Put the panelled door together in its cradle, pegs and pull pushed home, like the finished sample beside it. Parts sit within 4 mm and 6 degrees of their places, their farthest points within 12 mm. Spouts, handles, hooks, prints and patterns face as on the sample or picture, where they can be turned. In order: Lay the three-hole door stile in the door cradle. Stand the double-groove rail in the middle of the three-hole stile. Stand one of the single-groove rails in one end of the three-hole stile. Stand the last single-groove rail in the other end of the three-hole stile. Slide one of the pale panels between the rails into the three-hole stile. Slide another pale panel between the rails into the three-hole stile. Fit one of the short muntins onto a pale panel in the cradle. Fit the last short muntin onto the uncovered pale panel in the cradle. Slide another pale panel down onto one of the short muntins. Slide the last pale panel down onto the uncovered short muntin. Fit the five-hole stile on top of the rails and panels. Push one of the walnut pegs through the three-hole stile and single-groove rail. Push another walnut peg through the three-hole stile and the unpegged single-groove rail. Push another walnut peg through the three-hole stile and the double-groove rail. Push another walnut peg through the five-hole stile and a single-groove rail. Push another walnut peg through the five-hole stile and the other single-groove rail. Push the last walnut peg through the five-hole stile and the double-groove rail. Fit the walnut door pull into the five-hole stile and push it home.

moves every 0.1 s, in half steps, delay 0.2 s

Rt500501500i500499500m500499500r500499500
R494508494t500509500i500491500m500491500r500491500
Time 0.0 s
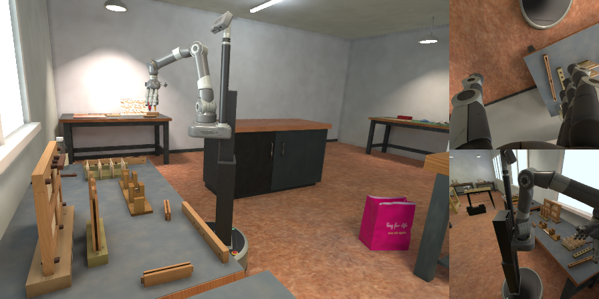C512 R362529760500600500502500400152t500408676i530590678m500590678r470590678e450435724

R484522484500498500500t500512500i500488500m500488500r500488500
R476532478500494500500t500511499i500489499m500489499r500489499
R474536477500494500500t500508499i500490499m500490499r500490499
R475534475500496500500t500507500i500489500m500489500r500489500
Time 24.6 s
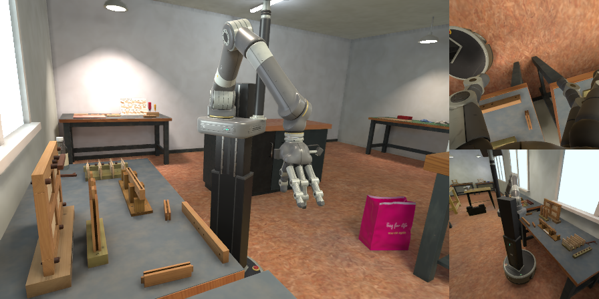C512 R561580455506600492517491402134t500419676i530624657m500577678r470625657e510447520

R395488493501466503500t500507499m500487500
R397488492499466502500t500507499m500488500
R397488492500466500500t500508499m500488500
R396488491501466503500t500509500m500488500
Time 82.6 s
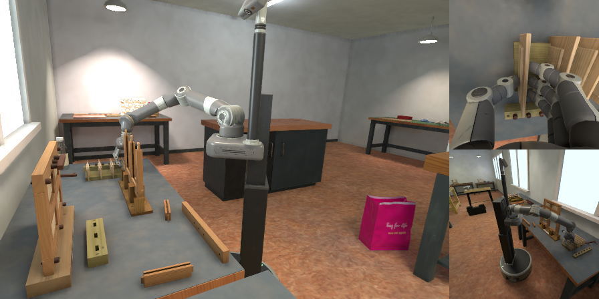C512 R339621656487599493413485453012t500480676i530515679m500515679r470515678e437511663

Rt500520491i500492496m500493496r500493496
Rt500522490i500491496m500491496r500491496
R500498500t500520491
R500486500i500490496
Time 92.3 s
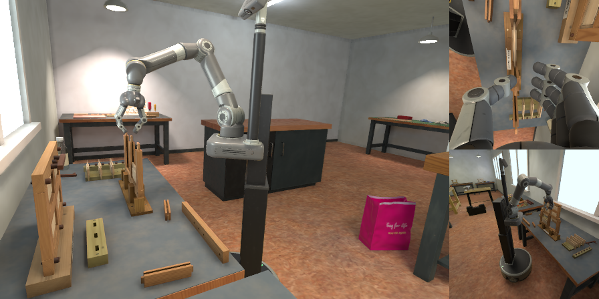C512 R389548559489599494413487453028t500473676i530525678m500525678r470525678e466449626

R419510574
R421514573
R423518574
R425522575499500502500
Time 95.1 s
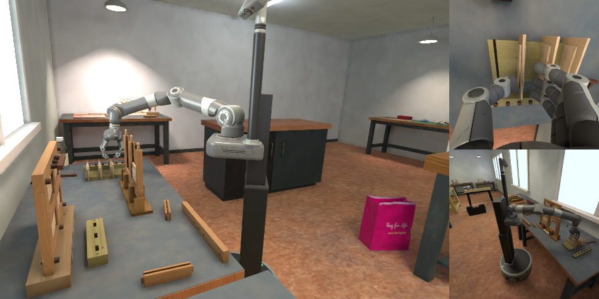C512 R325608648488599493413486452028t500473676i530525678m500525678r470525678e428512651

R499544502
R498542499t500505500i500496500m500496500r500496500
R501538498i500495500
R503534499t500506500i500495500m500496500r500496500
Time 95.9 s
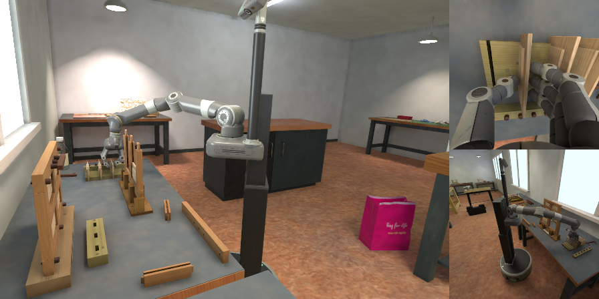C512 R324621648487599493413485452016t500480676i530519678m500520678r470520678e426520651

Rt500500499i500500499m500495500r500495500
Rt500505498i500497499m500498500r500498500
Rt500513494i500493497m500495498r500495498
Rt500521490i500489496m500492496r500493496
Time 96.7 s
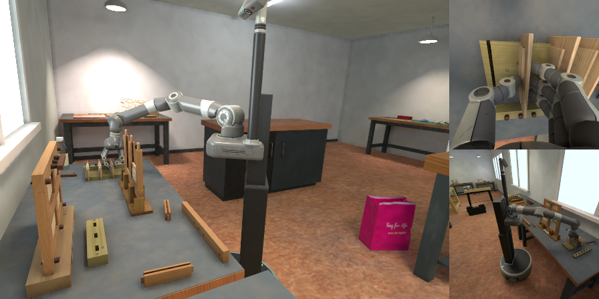C512 R324621648487599493413485452009t500484675i530516678m500516678r470516678e426520651

R500466500
R500460500
R502446496e511472506
R507430488
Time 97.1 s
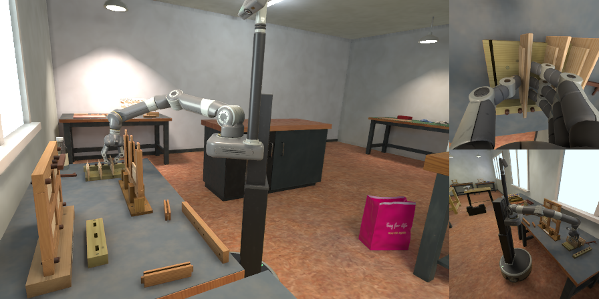C512 R324615648487599493413485452009t500484675i530516678m500516678r470516678e427517651

R514418469
R523412453
R528412445
R530414441
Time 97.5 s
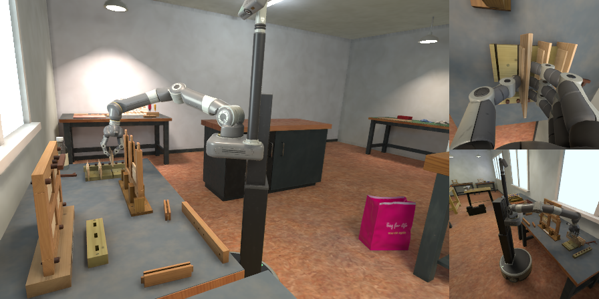C512 R327599644487599493413485452009t500484675i530516678m500516678r470516678e430507652

R529416438e526438489
R531414439
R532416440
R534416437
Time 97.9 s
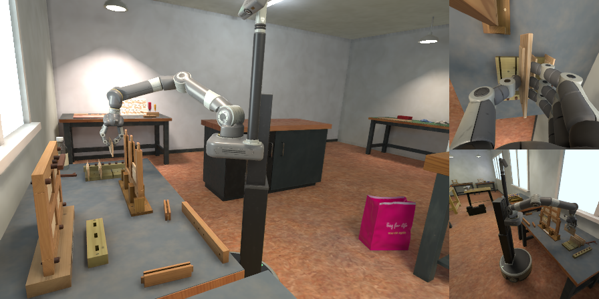C512 R333580630486599493413485452009t500484675i530516678m500516678r470516678e437490650

R536420433
R541424433e531450480
R548430433
R554436434
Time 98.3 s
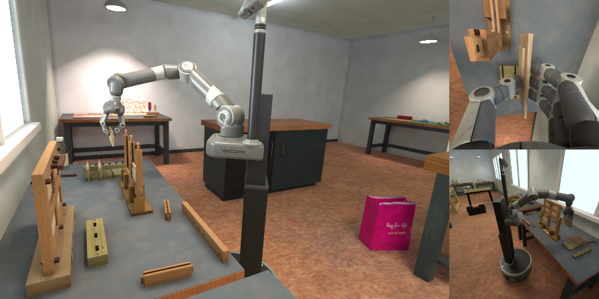C512 R341562616486599493413485452009t500484675i530516678m500516678r470516678e444476645

R561442433
R568448434
R573454444
R574458456e557456488
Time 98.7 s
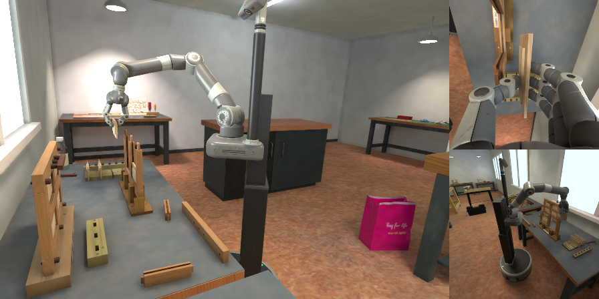C512 R354548601486599493413485452009t500484675i530516678m500516678r470516678e453464641

R563470473e550468495
R545482488
R522492498
hold
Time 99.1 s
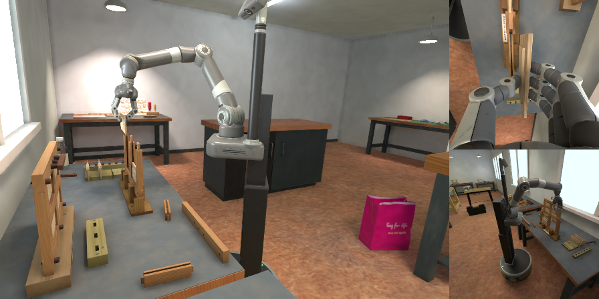C512 R369540593486599493413485452009t500484675i530516678m500516678r470516678e466454637

R500500500
hold
R502500501
R510504507
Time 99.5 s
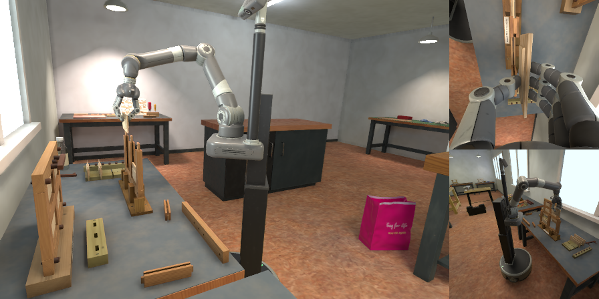C512 R371539592487599493413485452009t500484675i530516678m500516678r470516678e468452637

R517510511497500501500
R516514509
R509518505
R503522499
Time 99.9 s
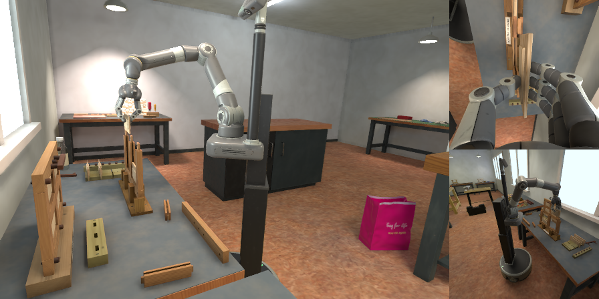C512 R373541594487599492413484453009t500484675i530516678m500516678r470516678e470452638

R500526500
R500526500
R500526500
R500522500
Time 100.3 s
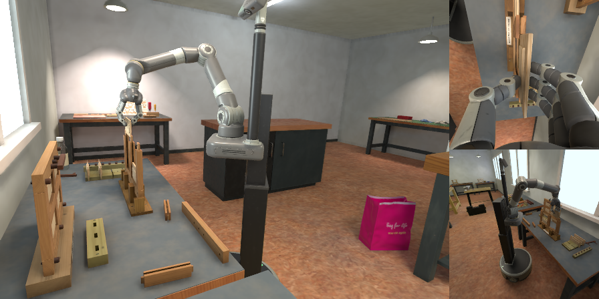C512 R374546594487599492413484453009t500484675i530516678m500516678r470516678e470452639

R500518500
R500518500
R500518500
R500510500
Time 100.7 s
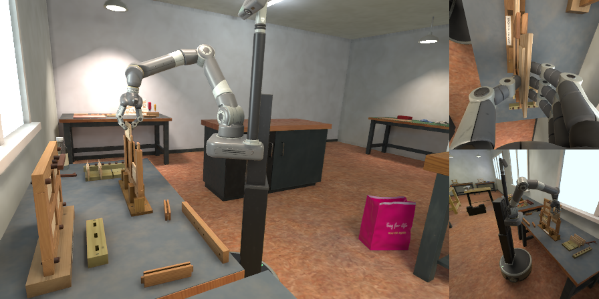C512 R374551594487599492413484453009t500484675i530516678m500516678r470516678e468454640

hold
hold
hold
R500522500e492510511
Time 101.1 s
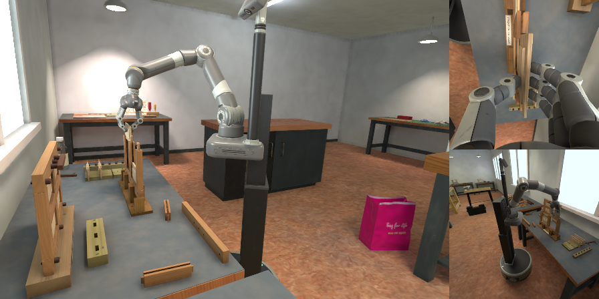C512 R374553594487599492413484453009t500484675i530516678m500516678r470516678e468454640

R500544500
R499558502
R500562500
R503564499
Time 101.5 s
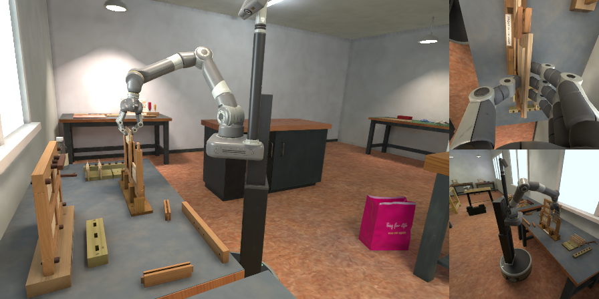C512 R373560594487599492413484453009t500484675i530516678m500516678r470516678e466456642

R502566501t500519492i500489496m500489496
R502566501
R500566500e472528514
R500564500498500499500
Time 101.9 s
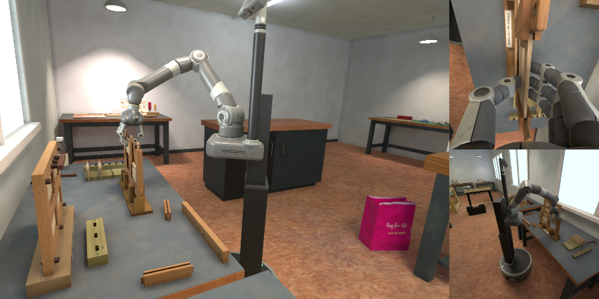C512 R374573594487599492413485453009t500484676i530516678m500516678r470516678e460460643

R502564501
R502556501499500502500
R501548498
R500534500
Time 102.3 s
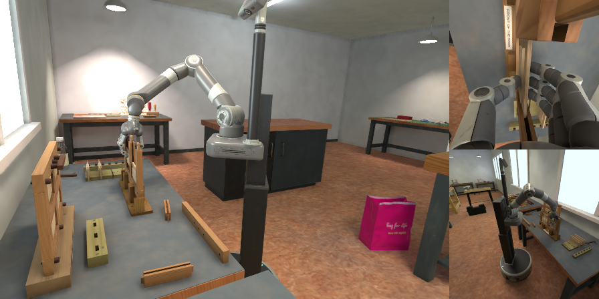C512 R374589594488599491413485453009t500483676i530516678m500516678r470516677e453467645

R502522501
R502516501
R500512500
R500506500
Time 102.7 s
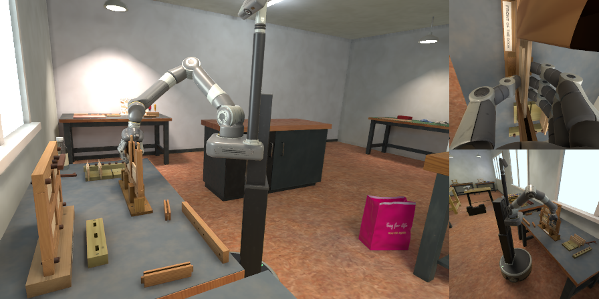C512 R374597594487599491413484453009t500483676i530516678m500516678r470516677e449470645

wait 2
Rt500515494i500492497m500492497r500492497
Rt500505498i500497499m500497499r500497499
R500500500t500499500i500501500m500501500r500501500
R500496500t500498500i500502500m500502500r500502500
R500476500t500497500i500503500m500503500r500503500
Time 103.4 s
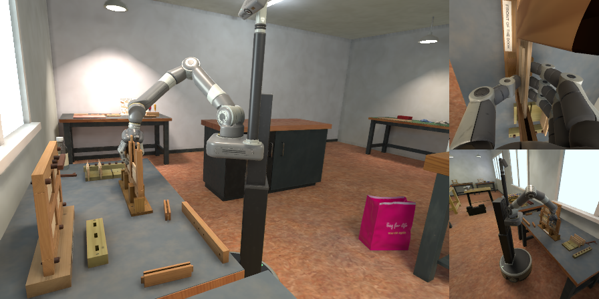C512 R374597594487599491413484453010t500483676i530516678m500517678r470517678e449471645

R500450500t500496500i500504500m500504500r500504500
R502428501t500494500i500504500m500504500r500505500e533472502
R500414500r500502500e538470500
R499408502t500497500r500501500e540466494
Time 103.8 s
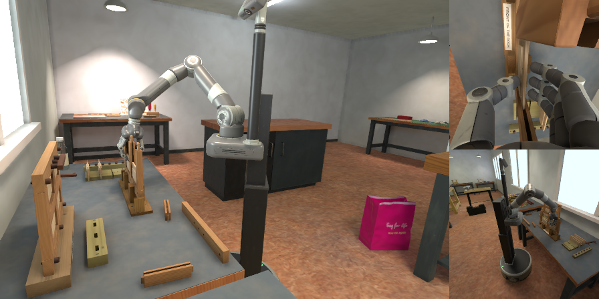C512 R374590594487599491413484453018t500479676i530520678m500520678r470520678e452468645

R500404500e540466490
R500404500e538470489
R500408500t500496500i500504500m500504500r500504500e534472487
R500422500t500493500i500507500m500507500r500507500e527478487
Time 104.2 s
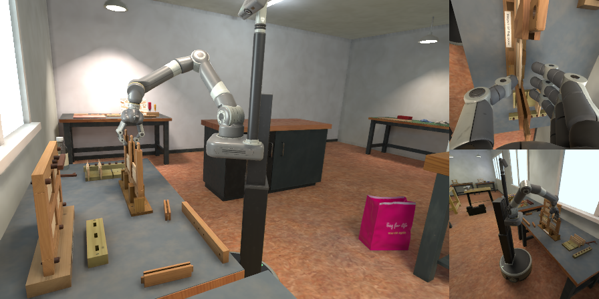C512 R374569594486599491413484453023t500476676i530522678m500522678r470522678e461460644

R504438497
R522456494
R541470491
R567484482
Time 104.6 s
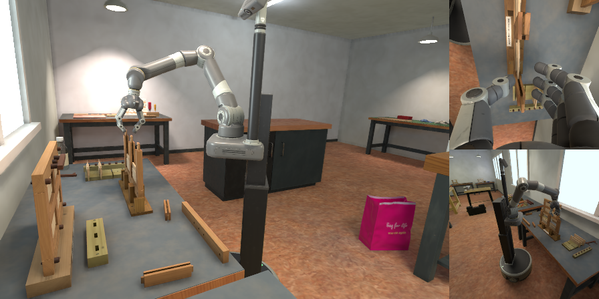C512 R375553594486599491413484453035t500470676i530528678m500528678r470528678e468455641

R586498472e563468484
R589518462
R582536454
R572550448499502497500
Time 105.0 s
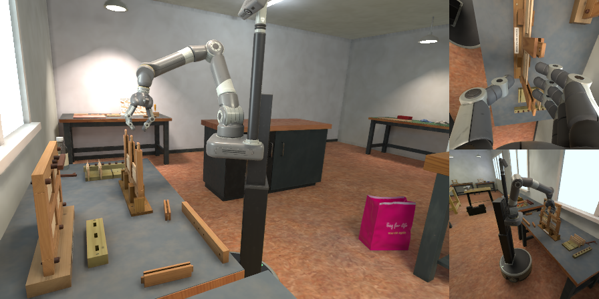C512 R391550589486599491413484453037t500469676i530529678m500529678r470529678e481448638

R566556445
R563560443500504496500
R557564445502504496500
R551566444501504498500e470498463
